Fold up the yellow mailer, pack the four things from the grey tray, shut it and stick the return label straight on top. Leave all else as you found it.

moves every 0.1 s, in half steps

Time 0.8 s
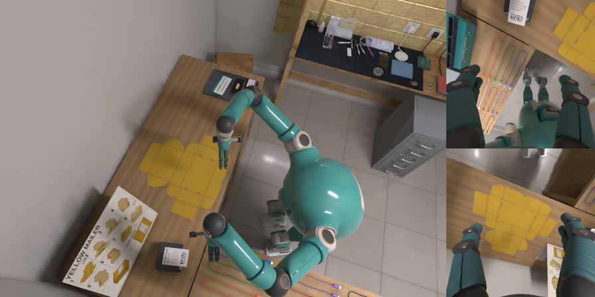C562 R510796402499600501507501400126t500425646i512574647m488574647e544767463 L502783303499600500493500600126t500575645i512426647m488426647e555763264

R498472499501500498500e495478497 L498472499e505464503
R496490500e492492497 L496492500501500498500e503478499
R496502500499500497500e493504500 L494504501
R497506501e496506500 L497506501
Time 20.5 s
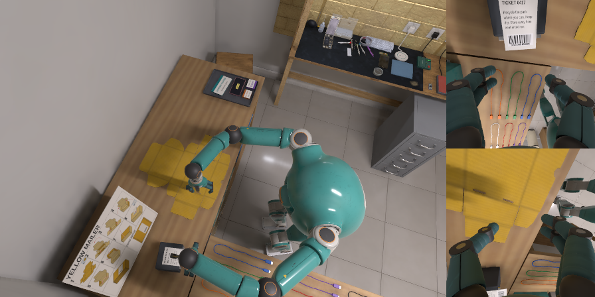C562 R487849375514599501599486505070t500455646i512542647m488542647e524806432 L481834291502599512520488597083t500551645i512451647m488451647e550780257

Ri500501500m500501500
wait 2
B501499497
B504494486
B509486470
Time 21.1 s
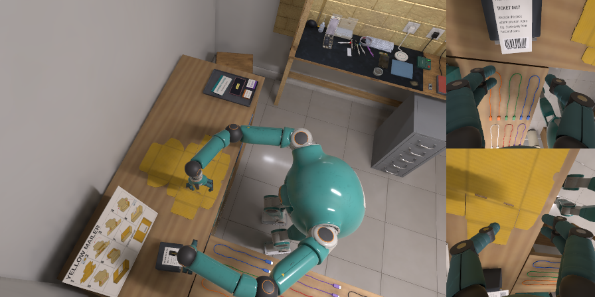C562 R487848379514599501599486503069t500456646i512543647m488543647e524806435 L479834296502599512523488597083t500551645i512451647m488451647e548780259

B513479454
R496502507 B517473442
B519469434
B519468431
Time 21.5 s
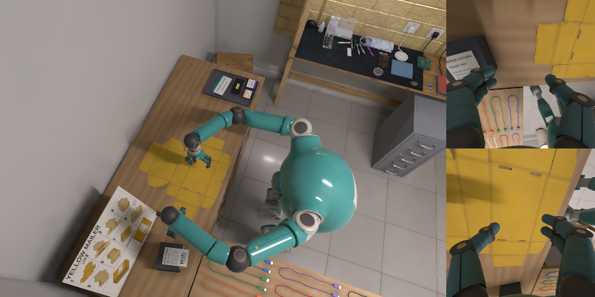C562 R483849417514599498598486485069t500456646i512543647m488543647e530806461 L461834335505599511540488591083t500551645i512451647m488451647e524780284

B519469432
L502498501500500500500 B517471438
B515476448
B511482461
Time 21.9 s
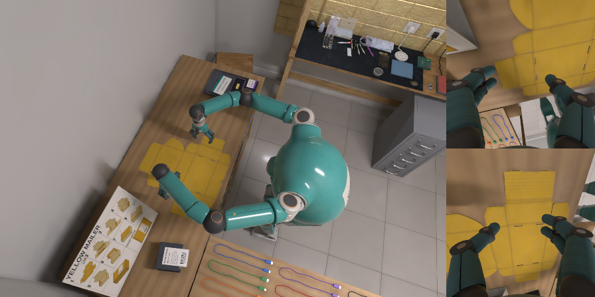C562 R487849453513599495594486468069t500456646i512543647m488543647e542806490 L451834377507599510555488583083t500551645i512451647m488451647e503780317

B507490477
hold
hold
hold
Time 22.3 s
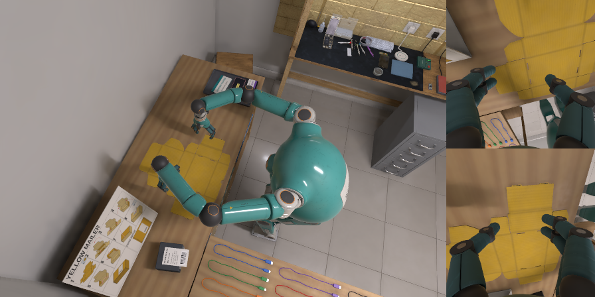C562 R488849457513599495593486466069t500456646i512543647m488543647e545806496 L450834382507599510557488581083t500551645i512451647m488451647e499780325

hold
hold
hold
hold
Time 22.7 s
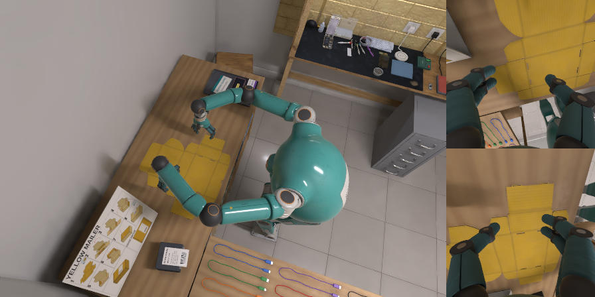C562 R488849457513599495593486466069t500456646i512543647m488543647e545806495 L450834383507599510557488581083t500551645i512451647m488451647e500780325

R502532497e503500507 L501532498
R502566497e506516509 L501566498
R501582498e507532504 L502582497
R499576497500498500500 L502578497
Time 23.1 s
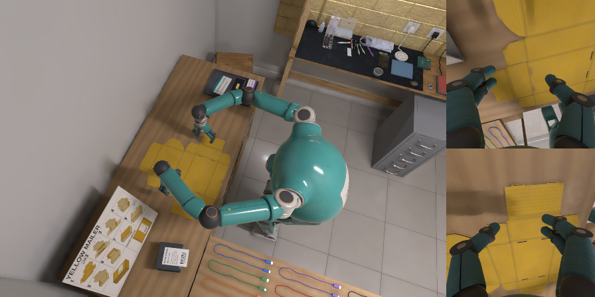C562 R488862457513599495593486466069t500456646i512543647m488543647e546810496 L450847382507599510557488581083t500551645i512451647m488451647e499784324

R501562498 L504578498
R501548498 L504580498
R501526498 L503578499
R500510500 L501572498
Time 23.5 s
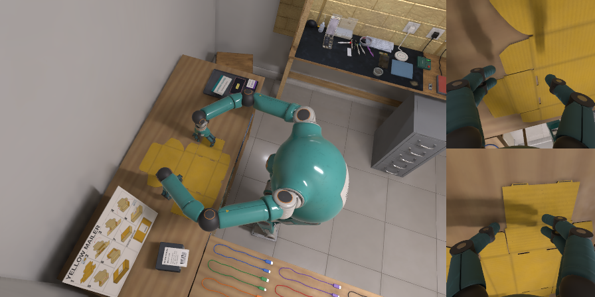C562 R489870456513599495593486467069t500456646i512543647m488543647e546815496 L451864382507599510557488581083t500551645i512451647m488451647e498792323

L500550500
L500526500
L500510500
hold
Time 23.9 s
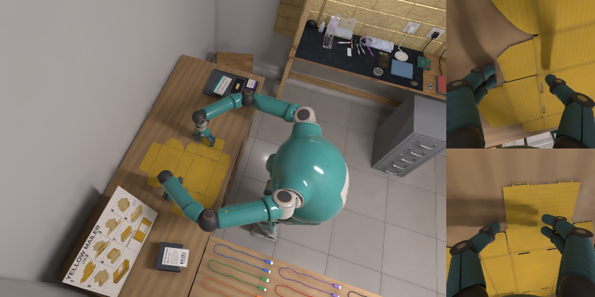C562 R489870457513599495593486467069t500456646i512543647m488543647e546815496 L451869382507599510557488581083t500551645i512451647m488451647e498796323

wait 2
L500500500
R500502500 L500502500
R500504500
R503506499 L500504500
R505504503 L505504503
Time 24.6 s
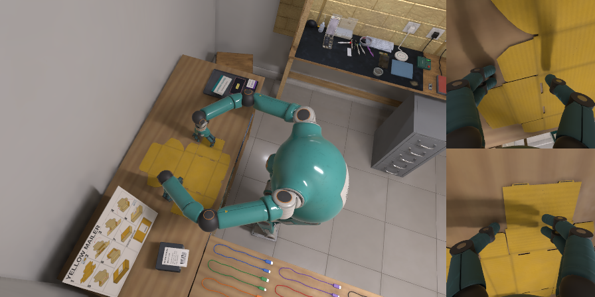C562 R489871456513599495593486467069t500456646i512543647m488543647e546815496 L451869382507599510557488581083t500551645i512451647m488451647e498796323

R513504510 L514504511
R523504517 L526504519
R534504526 L536502525501498498500
R539504532 L540500530m500502500
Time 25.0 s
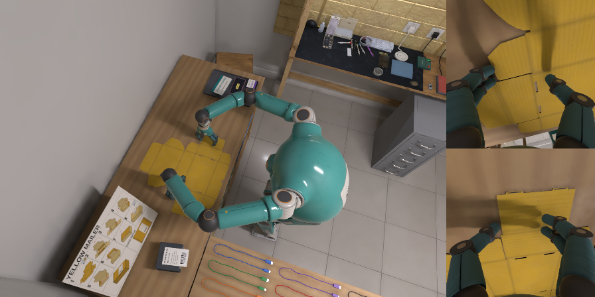C562 R493871460513599495593487467070t500456646i512543647m488543647e550816501 L455869385506599510557488582084t500551645i512450647m488449647e498795323

R541504533 L542500531
R539502532 L542500531
R539502532 L542498531
R542500531501498498500 L542498531i500502500
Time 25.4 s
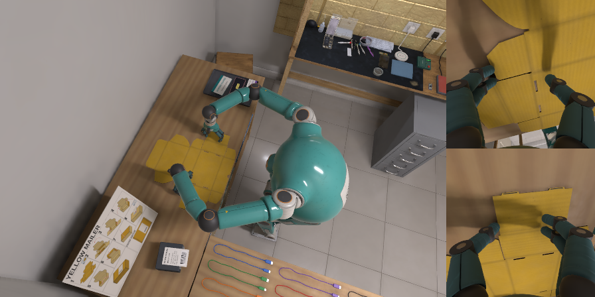C562 R502872466512599495593487467070t500456646i512543647m488543647e557817510 L464869391507599510556488582084t500550645i512449647m488451646e498795323

R542500531 L542498531500498500500
R539500532 L542498531
R538500531498500499500 L542498531
R540502530 L540500530i500502500
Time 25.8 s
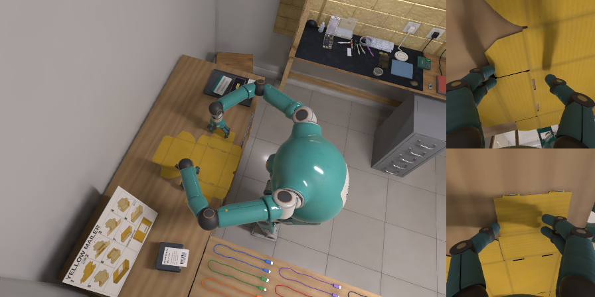C562 R509871472513599496594487468070t500456646i512543647m488543647e565817517 L472869397506599510555488582083t500551645i512450646m488451646e497794325

R540502530 L540502530
R532502525 L534500526
R518502513 L519500514
R507502504
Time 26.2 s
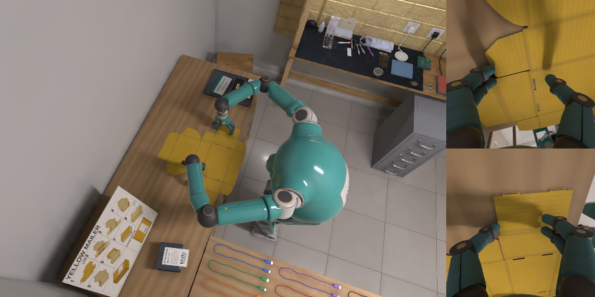C562 R517872478512599495594487468070t500456646i512543647m488543647e572816522 L480869403506599510555488582083t500551645i512451646m488451646e497794327

R502502501 L500502500
Li500501500
Li500500501
hold
R501482491502498501500 L504492500
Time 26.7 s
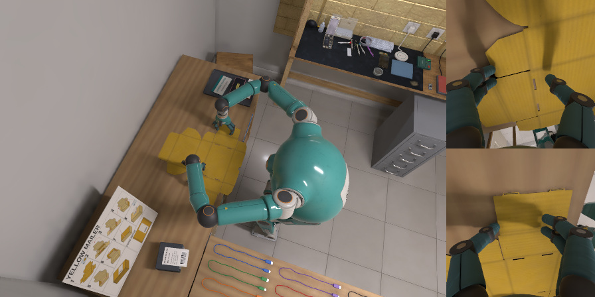C562 R517871478513599495594486468070t500456646i512543647m488543647e572816522 L481869403507599510555488582083t500551645i512451647m488451646e497794327

R504444474502498504500 L513480501496498502500
R514434447504500512500 L527476503494498506500i500500499
R532464419507500519500 L541490502491500506500
R545494401507500523500 L548506502491500504500
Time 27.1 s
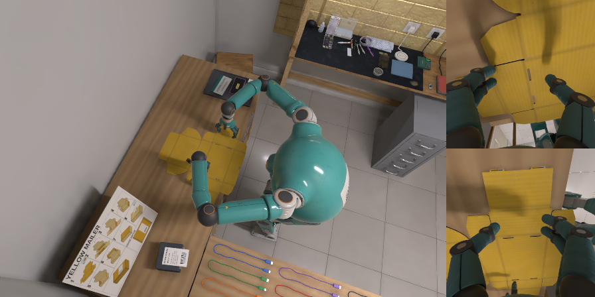C562 R522862464502600500595498468069t500456646i512543647m488543647e570813521 L487866403503600505555494583083t500551645i512451646m488451646e497791328

R548504396507500523500 L549512505492500505500
R547506398507500523500 L537516502495500504500
R547506398507500523500e442504450 L519520500
R547506395507500523500e428488434 L506520499
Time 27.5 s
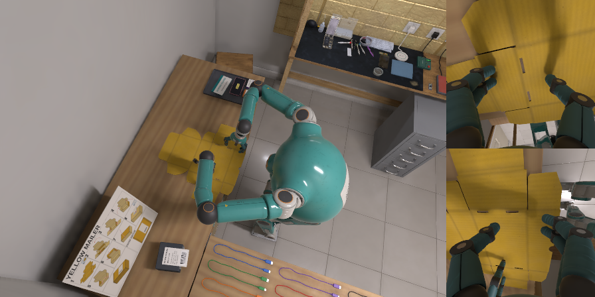C562 R531863443483598506593518469069t500456646i512543647m488543647e561816513 L493870403501600502555498583083t500551645i512451646m488451646e496792330

R545510394508500521500e416474412 L500510500
R532522395506500520500e415470398
R514542402503502514500e430492393 L500502500500500500500
R502544426502502508500e454500415
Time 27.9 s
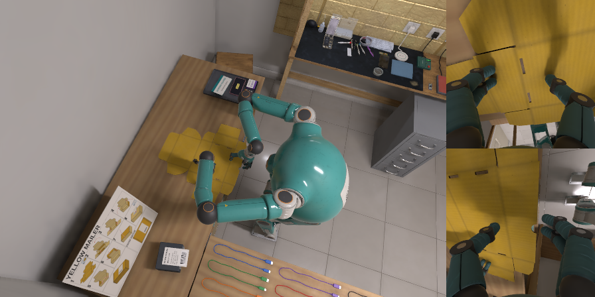C562 R536869421471595511590531470069t500456646i512543647m488543647e543811492 L493870403501600501555499583083t500551645i512451646m488451646e496793330

R497526460501500503500e476492455 Lm500499500
Re492486486
R500502500
hold
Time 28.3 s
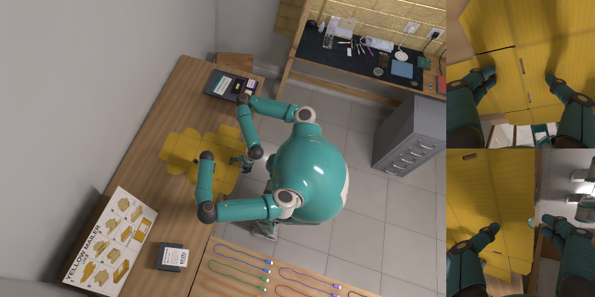C562 R536871419469595511590532470069t500456646i512543647m488543647e540810486 L493870403501600501555499583083t500551645i512451646m488450646e496793330

Lm500500501
hold
L500504500
L500510500
L500516500
L498520499
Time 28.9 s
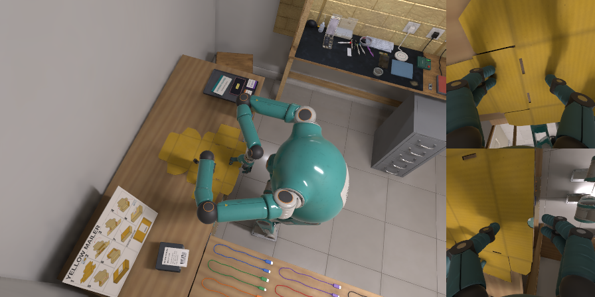C562 R536871418470595510590532470069t500456646i512543647m488543647e540810486 L494870403500600501555499584084t500551645i512450646m488450646e496793331

L498522499
Li500500501
hold
Lm500502501
Li500501501
R492508502 L498522496
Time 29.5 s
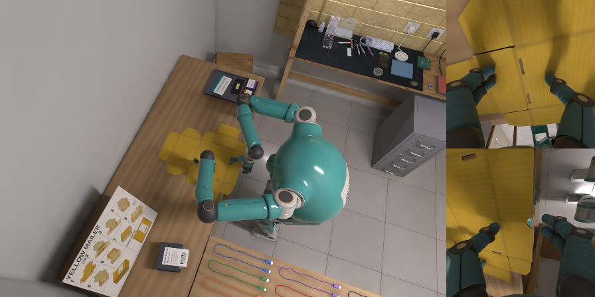C562 R536871418470595510590532470069t500456646i512543647m488543647e540810486 L494871404499600500555500584084t500551645i512450646m488449646e496793331

R481522507 L498524496
R468526513 L499526497m500502501
R455514515 Lm500502502
R462504512 Lt500500501m500503502
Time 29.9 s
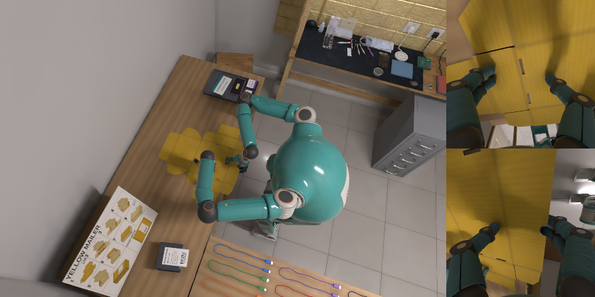C562 R529875421470595511590532470070t500456646i512543647m488543647e542811489 L494871404499600500555500584084t500551645i512450646m488449646e496793331

R477500507
R489486503 Li500501501
R492464502498500499500
R482450506497500493500m500497500 Lm500504502
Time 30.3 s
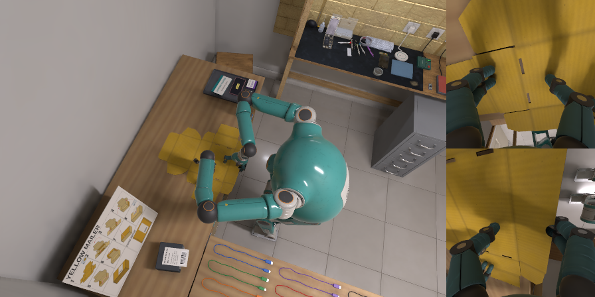C562 R528871422471595510590531470072t500456646i512545647m488545647e542809490 L494870404499600500555500584084t500550646i512450647m488449646e496793331

R469448509495500485500i500497500
R457452513494500480500m500496500 Li500502501
R447462517492500476500i500496500m500495500
R440476517492500476500
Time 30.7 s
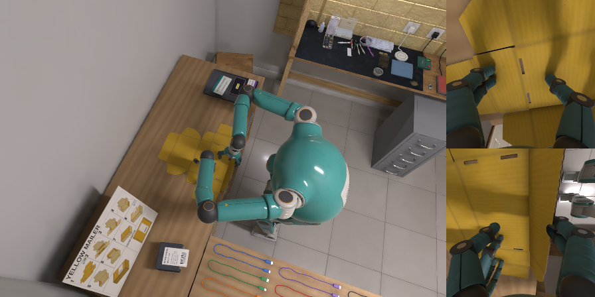C562 R521863424483598506594518469072t500456646i512545647m488546647e544803494 L493870404499600500554500584084t500551646i512450647m488450647e496793331

R436490519492500479500i500495500m500494500 Lm500504502
R436502519493500484500i500494500
R436514519m500493500
R442524518i500493500 Lm500505501
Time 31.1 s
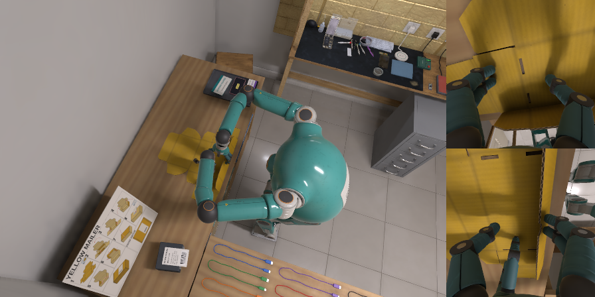C562 R508864428496600502595505469072t500456646i512546647m488546647e544804494 L493870404499600500554500584084t500551646i512451647m488450647e496793331

R448534515m500492500
R461532513i500492499m500492499 Lt500500499
R474524507i500490500m500489500
R482522506502502504500i500485500m500485500 L499528497
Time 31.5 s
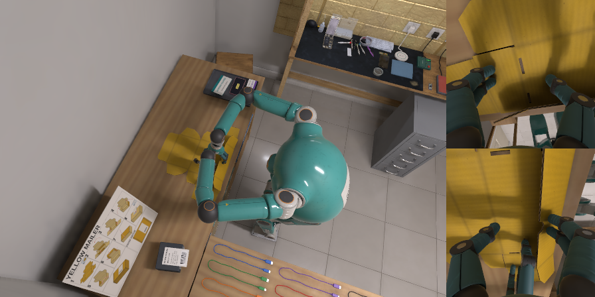C562 R504866429498600501595502470078t500456646i512552645m488551646e543806493 L493870404498600500555501584084t500551645i512450647m488450647e496793332

Ri500482501m500482501
R497510501i500481500m500481500
R519494493i500479500m500479500 Lt500499501
R542484486i500480500m500480500 Li500501500m500505501
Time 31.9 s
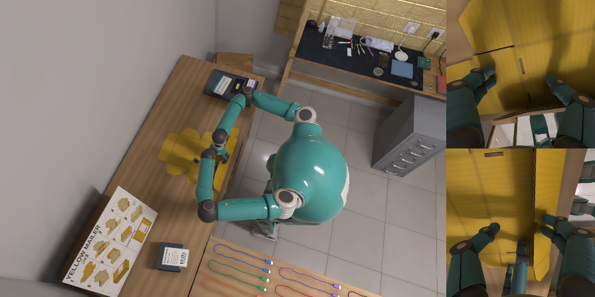C562 R506866429498600501595503469070t500456646i512543646m488543646e543806493 L493871404499600500555501584084t500551645i512451647m488450647e496793332

R563484478e505486510
R580494474e503490507 Lm500505501
R585506473501500498500i500499500m500499500
R565510479499500497500i500508501m500506501 Lt500498501
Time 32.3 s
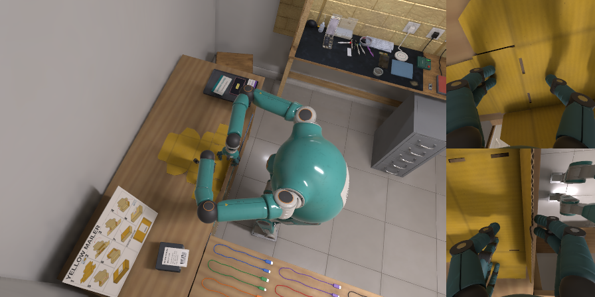C562 R524864423496600502595505469057t500456646i512530646m488530646e544804495 L493871404499600500555500584084t500551645i512451646m488450646e496793331

R531506489i500512501m500511501
Rm500511501
Ri500506500m500508500
Ri500503500
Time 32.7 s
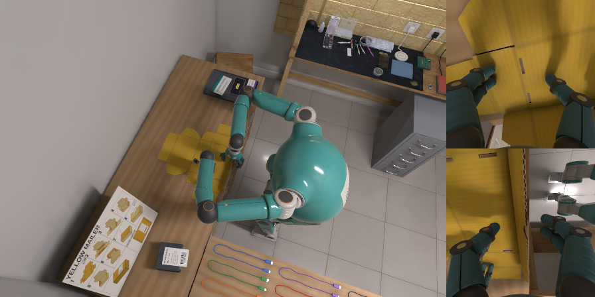C562 R526864422496600502595504469068t500456646i512541647m488541647e544805494 L493870404499600500555500584084t500551646i512450646m488450646e496793331

Lt500498500
Lm500506502
R494502501
hold
R496502500 Lt500498500
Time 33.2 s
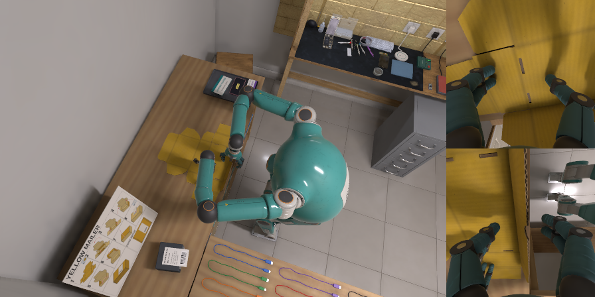C562 R526864422496600501595504469070t500456646i512542647m488543647e544805494 L493871404499600500555500584084t500551645i512450646m488450646e496793331

Li500502501
hold
R498502503t500504500i500496500m500496500 L498522496t500494500i500506501m500508501
R501502513t500505500i500495500m500495500 L492492495509500494500t500487500i500512500m500513500
R507504523t500505500 L482462491514498490500t500488500
R513502529t500505500i500495500m500495500 L471448486522494488500t500492500i500510500m500505500
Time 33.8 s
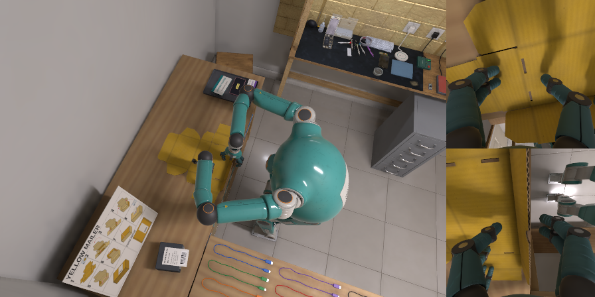C562 R526865425496600501595504469062t500460646i512539647m488539647e545805497 L492867403503600504554495584064t500541645i512459647m488460647e497792328

R514502530t500505500i500495500m500495500 L462456481531490484500m500504500
R511504524t500505500i500495500m500495500 L455474477533490481500t500495500i500505500m500505500
R506504518t500505500i500495500m500495500 L449486475533490481500t500483497i500513498m500516498
Rt500505500i500494500m500495500 L448492474532490482500t500495499i500504499m500504499
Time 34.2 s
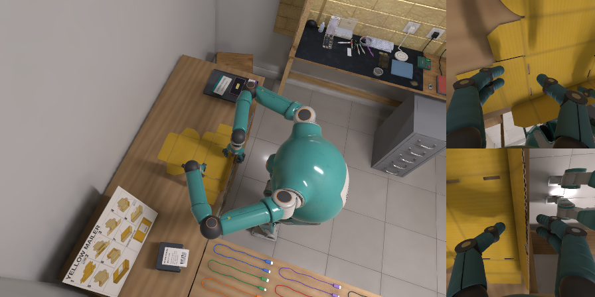C562 R529865430496600501595504469050t500466646i512533647m488534647e549805502 L483860399514595527546470584049t500533645i512467646m488467646e501793314

R502502504t500505500i500494500m500495500 L448494474532488482500t500504500i500497500m500497500
Rt500505500i500494500m500494500 L449496475533488481500i500493501e514524466
R500502500t500506500i500494500m500494500 L448498477533490481500t500506501e509526478
Rt500506500i500494500m500494500 L447500479532490482500
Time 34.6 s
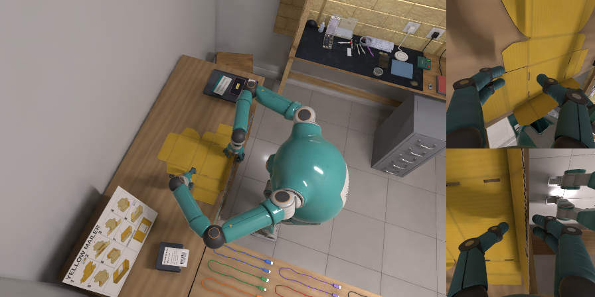C562 R529865430496600501595504469038t500472646i512526647m488527647e549806502 L472858394524583550533445576054t500536645i512465647m488465646e503799307

Rt500506500i500494500m500494500 L446502485532490482500
Rt500506500i500494500m500494500 L448508493532490482500
Rt500506500i500494500m500494500 L450514502531490484500
Rt500506500i500494500m500494500 L453516508525490487500
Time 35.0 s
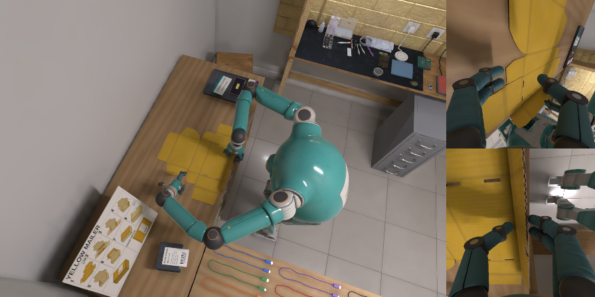C562 R529865430496600501595504469023t500479646i512519647m488521647e549805502 L460859393529565570520425563056t500537645i512464647m488464646e503808309

Rt500506500i500494500m500494500 L459514512515494491500
Rt500505500i500494500m500494500 L476508508508498495500
Rt500505500i500494500m500494500
Rt500505500i500494500m500494500 L500502500
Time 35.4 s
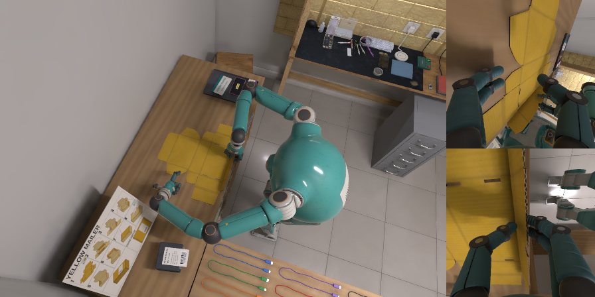C562 R529865430496600501595504469010t500486646i512512647m488514647e549806502 L454860395530559575515419557056t500537645i512464647m488464646e501813314

Rt500505500i500494500m500494500
Rt500505500i500494500m500494500
Rt500505500m500494500
Rt500506497i500494497m500495497
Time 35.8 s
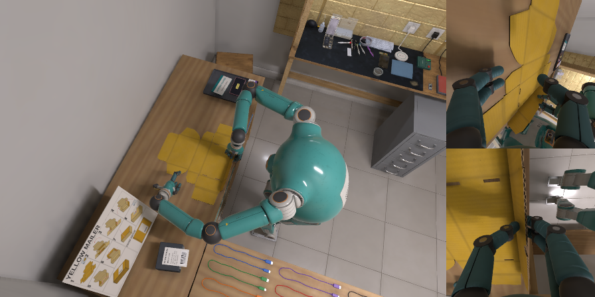C562 R529865430496600501595504469000t500491646i512508648m488508648e549806502 L455860395530559575515419557056t500537645i512464647m488464646e501813314

Rt500518490i500485492m500486492
Rt500528482i500477487m500478487
Rt500529480i500476486m500477487
Rt500529481i500475486m500476487
hold
R503500499t500528482
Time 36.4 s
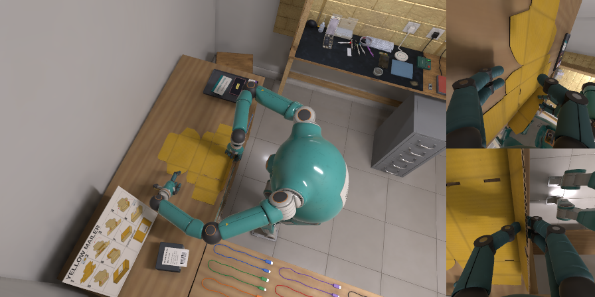C562 R529865430496600501595504469000t500493644i512506647m488507646e549806502 L455860395530559575515419557056t500537645i512464647m488464646e501813314

hold
hold
hold
R503462499
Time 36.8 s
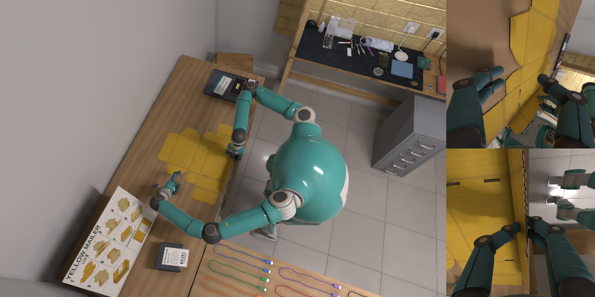C562 R529865430496600502595504469000t500493644i512506647m488507646e549806502 L455860395530559575515419557056t500537645i512464647m488464646e501813314

R503426499
R503410499500502500500
R503412499e501442498
R503410499e502440497
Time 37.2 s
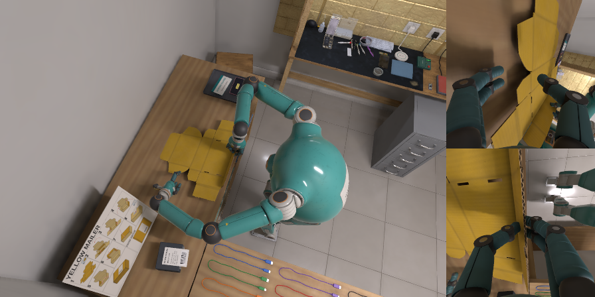C562 R530846430496600501595504468000t500493644i512506647m488507646e549795502 L454860395530559575515419557056t500537645i512464647m488464646e501813314

R503412499e503444495
R504414500 L500502500
R503420499500502500500
R501452498
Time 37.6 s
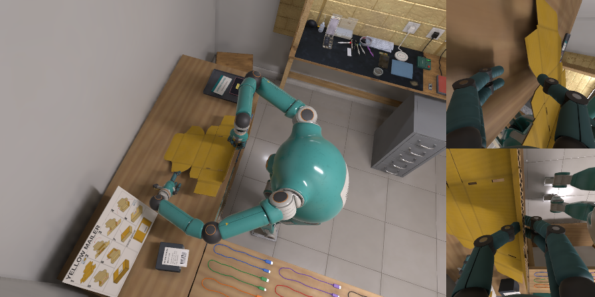C562 R530830430496600501594504467000t500493644i512506647m488507646e550784501 L454860395530559575515419557056t500537645i512464647m488464646e501813315

R500484500
hold
hold
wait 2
L518494523500498500500t500495500i500505500m500505500
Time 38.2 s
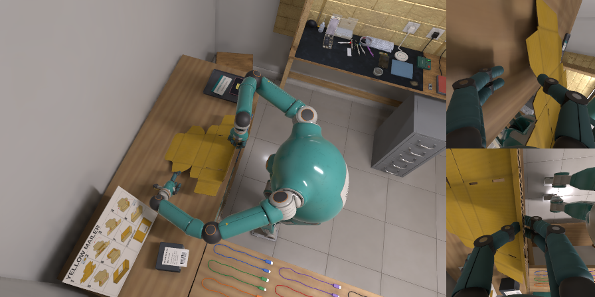C562 R530828430496600502594504467000t500493644i512506647m488507646e550783501 L455860395529559575515419557056t500537645i512464647m488464646e501813314

L535490550
L538490564499500502500t500495500i500505500
L531492567499500502500t500495500i500505500m500505500
L526496561t500495500i500505500m500505500e492492521
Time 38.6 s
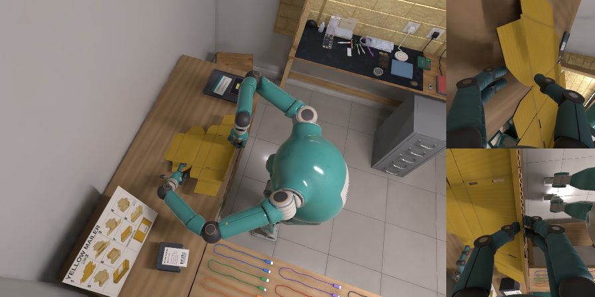C562 R530828430496600502594504467000t500493644i512506647m488507646e550783501 L463858409529560575515420558043t500531645i512471647m488470646e501812315

R500504500 L518498551t500495500i500505500
R494528501 L510498530t500495500i500505500m500505500
R488556504 L503504511501500503500t500495500i500505500m500505500
R482572506 L492506502504500512500t500495500i500505500
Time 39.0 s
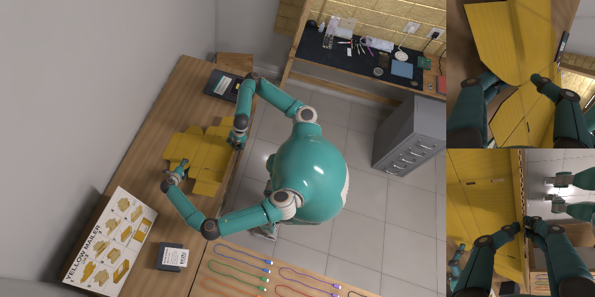C562 R529834430497600502594504467000t500493644i512506647m488507646e549787501 L464858414528560575515420558033t500525645i512476647m488475646e500811318

R482582506 L483508504509500520500t500495500i500505500m500504500
R483586504 L482510506513500525500t500495500i500500499m500504500
R485584505 L481512507512500526500t500495500m500504500
R485578505 L482514506512500526500t500495500i500499500m500504500
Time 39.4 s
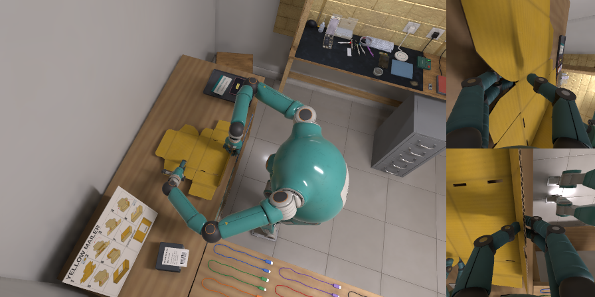C562 R526852431497600501594504467000t500493644i512506647m488507646e549798502 L461861415519558580529419552024t500519645i512477646m488480646e501814316

R488570504 L481510507513500525500t500495500m500504500
R493556503e500526500 L481512504513500525500t500495500i500500501m500504500
R499542502i500475485 L481512504512500526500t500495500i500500499m500504500
R500524500 L485510505511502521500t500495500i500500499m500499500
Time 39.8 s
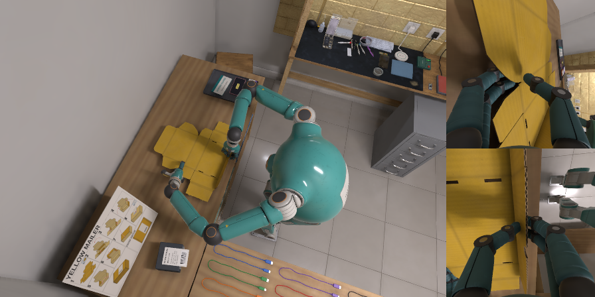C562 R524864432496600501594504467000t500493644i512507647m488507646e549804503 L456863417508553585544422544017t500513645i512476647m488483647e503820314

L491504504508500514500t500495500
L494504501503500507500t500495500
L498502499501500503500t500495500i500499500
Lt500498499i500502500m500503499
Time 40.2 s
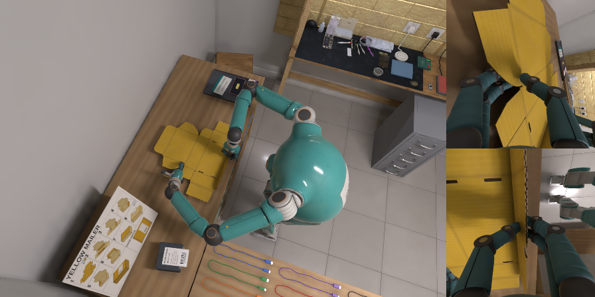C562 R524865432496600501594504467000t500493644i512506647m488507646e549805503 L455864417505550586549423541011t500507645i512475646m488482647e503822314

Lt500490494i500510498m500511497
Lt500480487i500519494m500519493
Lt500476483i500523491m500522490
Lt500484490i500516494m500516493
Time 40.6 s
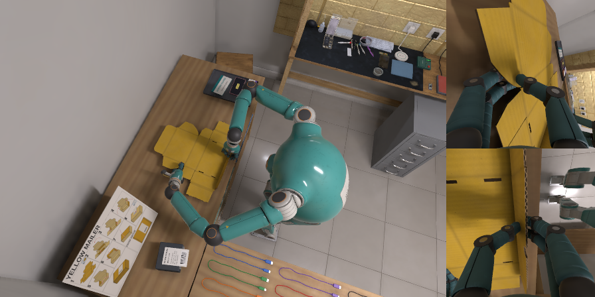C562 R524865432496600501594504467000t500493644i512506647m488507646e549805503 L455864417505550586549423541000t500500641i512482645m488489645e503822314

Lt500482488i500518493m500518491
L502500501501502503500t500480486i500520492m500520490
L509494496509506513500
L520488491516512524500t500480487
